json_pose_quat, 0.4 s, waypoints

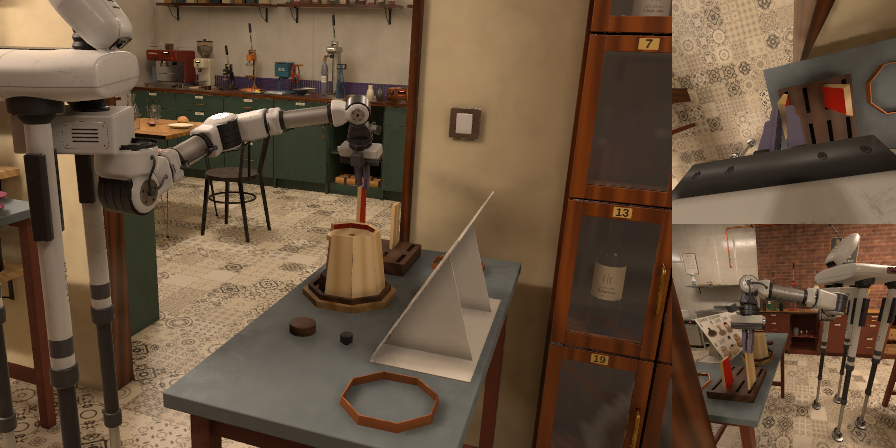R 813 325 201, 14 27 -95, 90 -44 0, 9. Base. Camera 562 -1429 587, 10 96 -27, 100 -9 3
{"arm": {"position": [0.813, 0.325, 0.201], "rotation": [0.081, -0.839, -0.521, -0.132], "gripper": 0.009}, "base": [0.000, 0.000, 0.000]}

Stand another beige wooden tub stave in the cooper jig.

{"arm": {"position": [0.785, 0.290, 0.234], "rotation": [0.096, -0.841, -0.517, -0.126], "gripper": 0.000}}
